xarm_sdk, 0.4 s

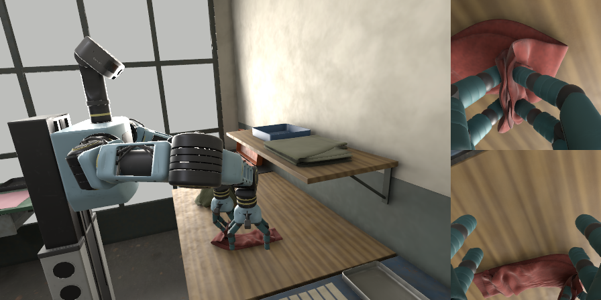R 446 -198 109, 0 0 -100, -94 34 0, 91, tips 19 -53 131, 19 54 131, -19 53 131, -19 -53 131. L 411 -9 57, -1 1 -100, -87 49 1, 3, tips 18 -5 128, 19 -24 129, -19 -25 130, -19 -5 127. Base. Camera 231 -821 589, 24 94 -25, 96 -27 -8
right.set_servo_cartesian([446.0, -198.2, 108.6, -179.8, -0.1, -109.9])
right.set_gripper_position(692)
right.move_thumb(18.9, -53.4, 131.0)
right.move_index(18.6, 53.7, 130.6)
right.move_middle(-18.6, 52.8, 131.0)
right.move_ring(-18.6, -53.2, 131.2)
left.set_servo_cartesian([410.8, -8.7, 57.3, 179.4, 0.3, -119.2])
left.set_gripper_position(24)
left.move_thumb(17.8, -5.1, 128.3)
left.move_index(18.6, -24.5, 129.5)
left.move_middle(-18.6, -24.5, 129.5)
left.move_ring(-18.6, -4.5, 127.4)
base.move(0.0, 0.0, 0.0)

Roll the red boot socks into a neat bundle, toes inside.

right.set_servo_cartesian([446.1, -198.0, 108.4, -179.9, -0.1, -109.9])
right.set_gripper_position(690)
right.move_thumb(18.9, -53.4, 131.1)
right.move_middle(-18.6, 53.2, 131.1)
right.move_ring(-18.6, -53.6, 130.8)
left.set_servo_cartesian([419.2, -15.1, 37.4, 179.3, 0.3, -118.1])
left.set_gripper_position(0)
left.move_thumb(18.5, -20.3, 118.1)
left.move_index(18.6, 3.6, 118.4)
left.move_middle(-18.6, 3.2, 118.6)
left.move_ring(-18.6, -27.2, 109.9)
base.move(0.1, -0.2, 0.0)
